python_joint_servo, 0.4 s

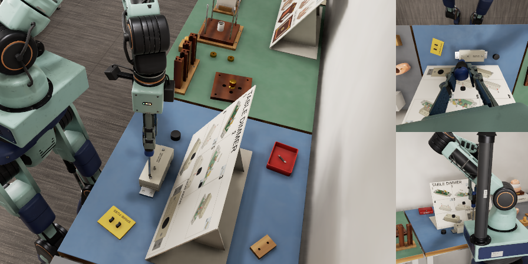R joints -75 51 -95 124 54 74 109, 394 36 1071, -1 0 -100, -44 90 0, 31. Torso joints 430. Base. Camera 710 -442 1750, -25 61 -76, 89 46 7
arm.servo_j([-1.304, 0.898, -1.664, 2.158, 0.940, 1.283, 1.896])
arm.gripper.move(0.031)
torso.move(0.430)
base.move(0.000, 0.000, 0.000)

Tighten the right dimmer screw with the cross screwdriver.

arm.servo_j([-1.338, 0.693, -1.567, 2.170, 0.783, 1.116, 1.211])
arm.gripper.move(0.000)
torso.move(0.431)
